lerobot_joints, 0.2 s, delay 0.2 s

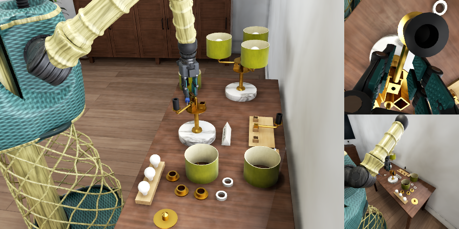R joints 133 24 22 118 -63 -36 -24, 641 -191 213, 0 0 -100, 99 -17 0, 30. Torso joints 689. Base. Camera 0 -1370 937, 35 77 -53, 89 -46 -7
{"j1.pos": 133.2, "j2.pos": 23.6, "j3.pos": 21.7, "j4.pos": 118.5, "j5.pos": -62.6, "j6.pos": -36.5, "j7.pos": -24.3, "grip.pos": 27, "t1.pos": 688.5, "forward.pos": 0.0, "left.pos": 0.0, "turn_left.pos": 0.0}

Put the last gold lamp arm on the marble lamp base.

{"j1.pos": 135.6, "j2.pos": 25.3, "j3.pos": 21.7, "j4.pos": 115.4, "j5.pos": -57.4, "j6.pos": -40.9, "j7.pos": -20.7, "grip.pos": 27, "t1.pos": 688.4, "forward.pos": 0.1, "left.pos": 0.0, "turn_left.pos": 0.0}
